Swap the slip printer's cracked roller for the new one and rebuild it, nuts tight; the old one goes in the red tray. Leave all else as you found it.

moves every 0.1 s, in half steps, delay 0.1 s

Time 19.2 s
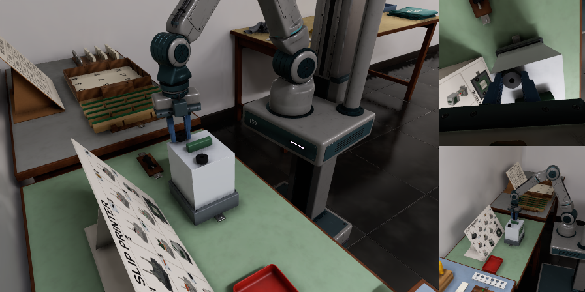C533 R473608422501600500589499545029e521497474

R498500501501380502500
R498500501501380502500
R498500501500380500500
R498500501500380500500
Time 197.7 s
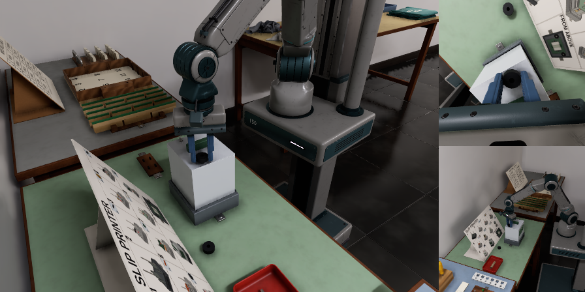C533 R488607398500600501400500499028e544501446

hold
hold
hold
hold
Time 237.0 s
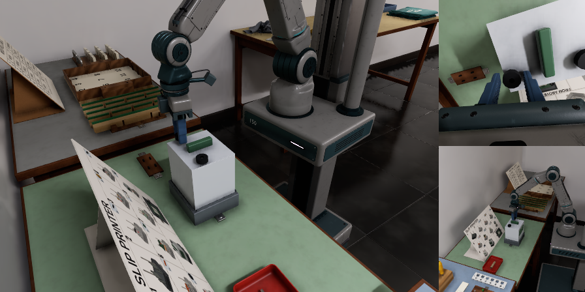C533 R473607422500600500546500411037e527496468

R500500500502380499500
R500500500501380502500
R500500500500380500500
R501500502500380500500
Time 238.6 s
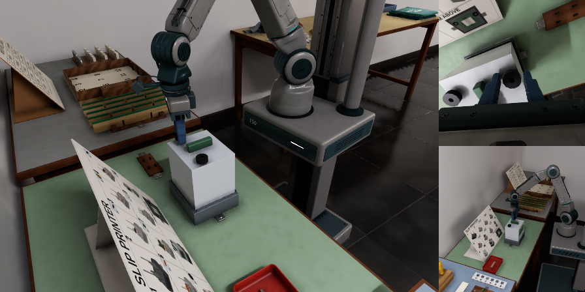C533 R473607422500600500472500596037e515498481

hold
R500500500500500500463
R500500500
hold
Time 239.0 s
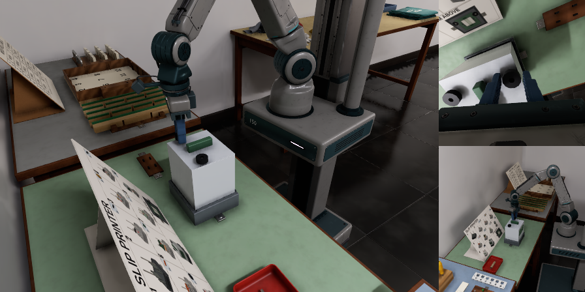C533 R473607422500600500473500596028e516498481

hold
R500500500500526500500
R500500500500570500500
R500500500500606500500
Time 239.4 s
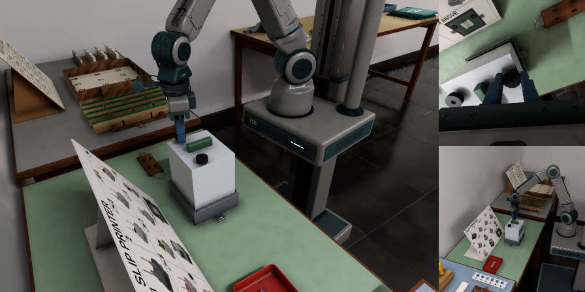C533 R473607422500600500484500599028e516498481

R500500500500618500500
R500500500498620501500
R500500500498620501500
R500500500498620501500
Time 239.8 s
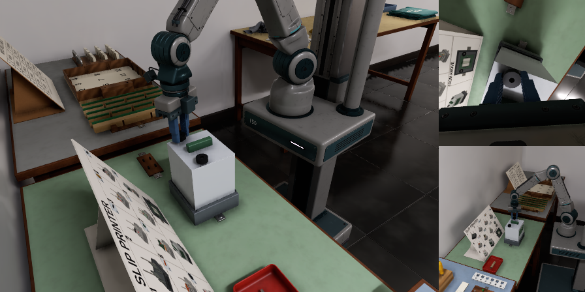C533 R473607422500600500561500579028e519497477

R500500500498620501500
R501500502498620501500
R501500502498620501500
R501500502498618501500
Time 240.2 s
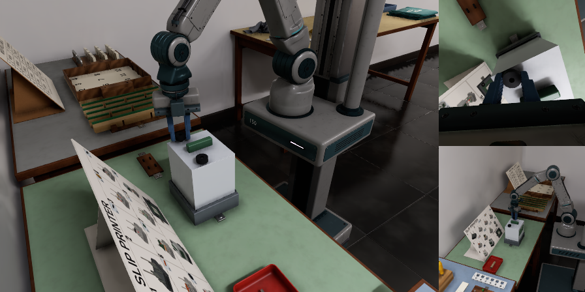C533 R473607422500600500600500507028e523497473

R501500502498618501500
R501500502500620500500
R501500502500620500500
R501500502500620500500
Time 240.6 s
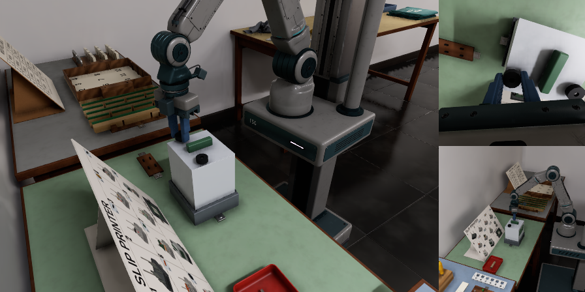C533 R472607422500600500572500431028e526496470

R501500502500620500500
R501500502500620500500
R503500501500620500500
R503500501500620500500
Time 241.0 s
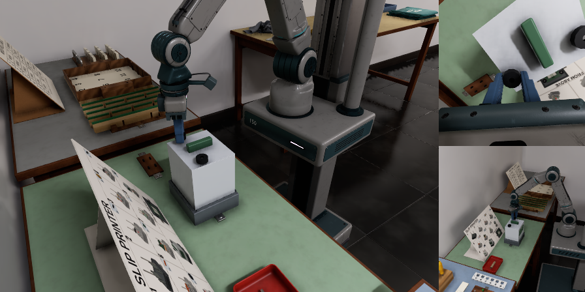C533 R472607422500600500497500400028e528496466

R503500501500620500500
R502500499500620500500
R502500499500620500500
R502500499498618501500
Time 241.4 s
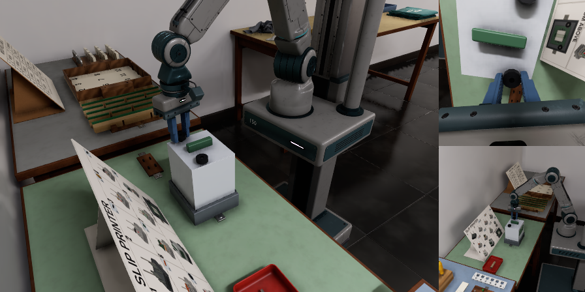C533 R472607422500600500424500436028e531497463

R502500499498618501500
R502500499498620501500
R502500499498620501500
R500500500498594501510
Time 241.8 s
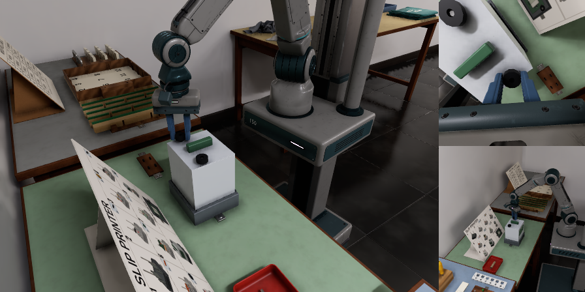C533 R473608423500600501401500513028e534497459

R500500500498550501509
hold
R500500500500502500500
R500500500500474500500
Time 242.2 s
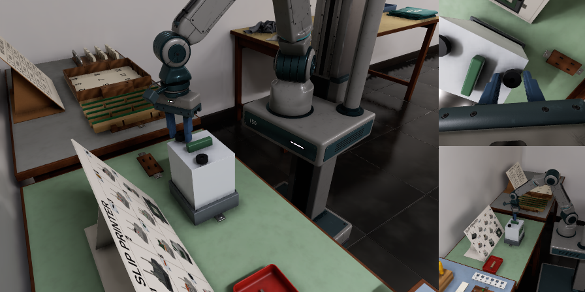C533 R473608422500600500410500545037e536498457

R500500500500430500500
R498498501500394500500
R500498500500382500500
R500500500500380500500
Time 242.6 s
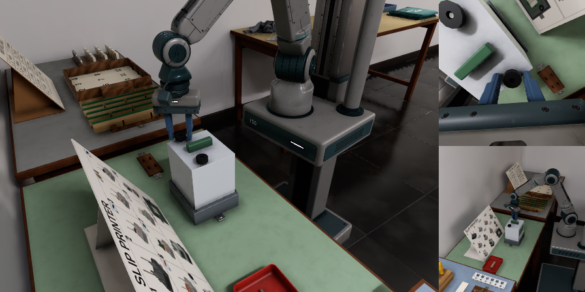C533 R473607422500600500400500495037e534497459

R500500500501380502500
R500500500501380502500
R500500500500380500500
R500500500500380500500
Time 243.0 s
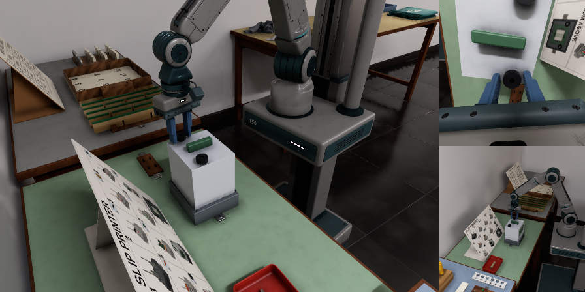C533 R473607422499600500437500422037e532496463

R498500501500382500500
R500500500500382500500
R500500500502380499500
R500500500503380501500
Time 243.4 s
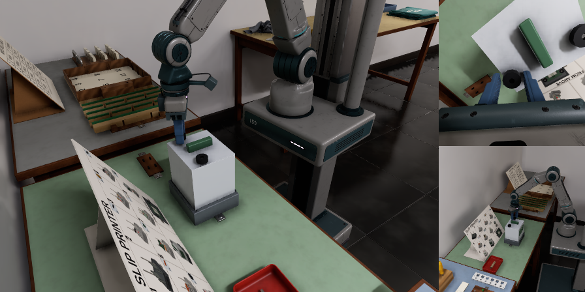C533 R473607422500600499515500401037e529496466

R500500500501380502500
R500500500500380500500
R499500503500380500500
R500500500500380500500
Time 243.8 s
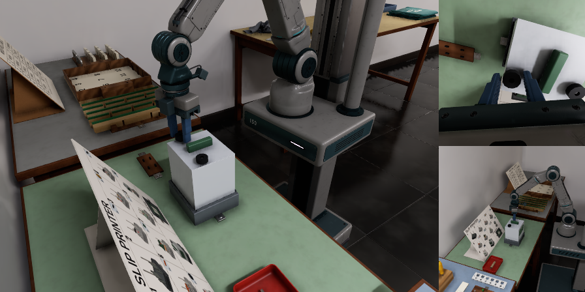C533 R473607422500600500584500446037e526496470

R500500500500380500500
R500500500502382499500e478502522
R500502500500382500500
R500500500500380500500
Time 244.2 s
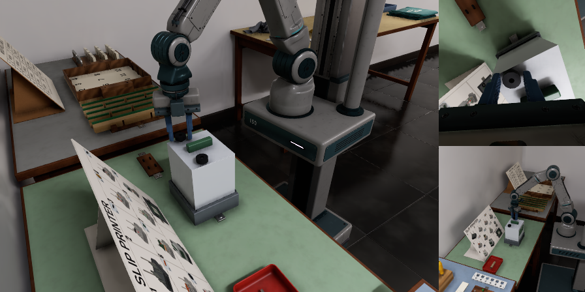C533 R473607422501600500597499526037e522497473

R501500502501380502500
R500500500501380502500
R500500500500380500500
R500500500500380500500
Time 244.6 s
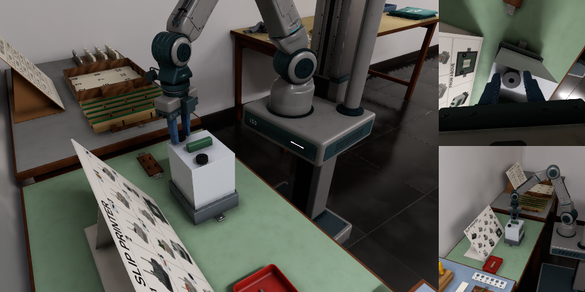C533 R473608422500600500545500589037e519497477

R500500500500382500500
R500500500500406500500
R500500500500450500500
hold
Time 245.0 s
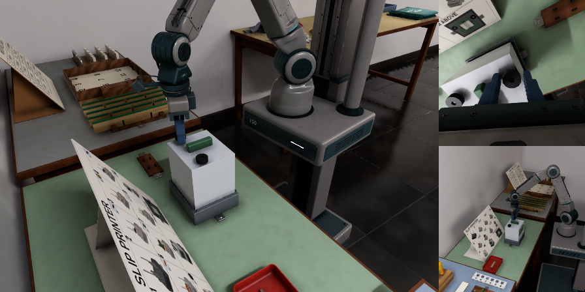C533 R472607422500600500475500597037e515498481

hold
hold
R498500501500500500463
hold
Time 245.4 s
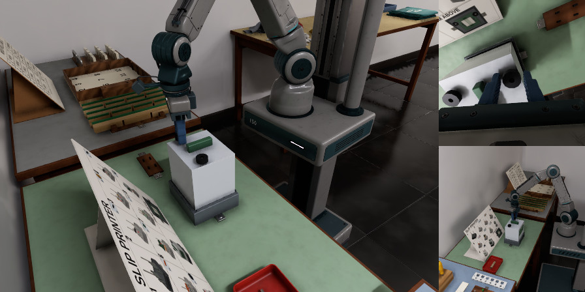C533 R473607422500600500473500596037e515498482

R500500500
hold
R500500500500508500500
R500500500500548500500
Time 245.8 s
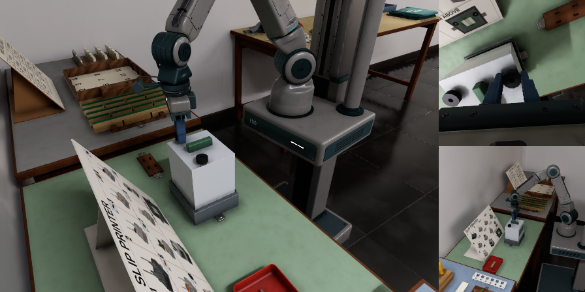C533 R473607422500600500473500596028e515498482

R500500500500590500500
R500500500500614500500
R500500500500618500500
R500500500500620500500
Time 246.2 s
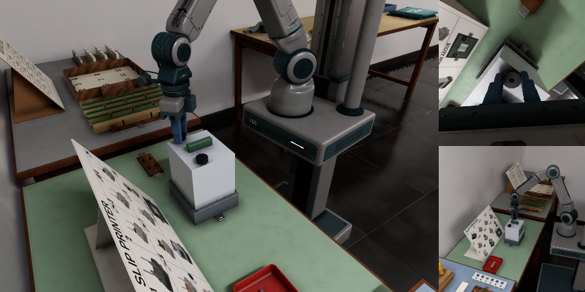C533 R473608422500600500534500594028e517498479

R500500500498620501500
R500500500498620501500
R500500500498620501500
R501500502498620501500
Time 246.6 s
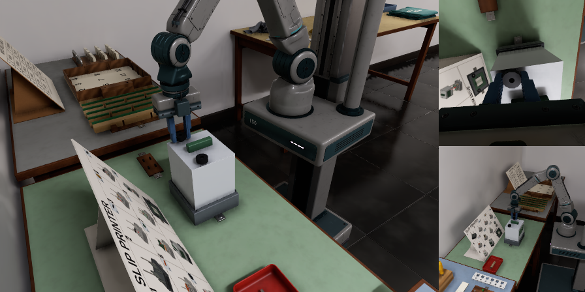C533 R473608422500600500592500538028e521497475

R501500502498620501500
R501500502498620501500
R501500502498620501500
R501500502500620500500
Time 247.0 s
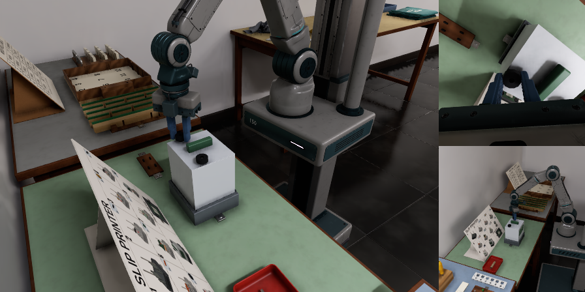C533 R472608422500600500590500457028e524496471

R501500502500620500500
R501500502500620500500
R501500502500618500500
R501498502500618500500
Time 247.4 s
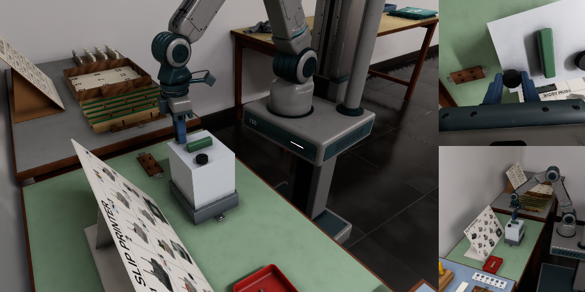C533 R472608422500600500528500404028e527496468

R503498501499620498500
R503498501499620498500
R502498499500620500500
R502498499498620501500
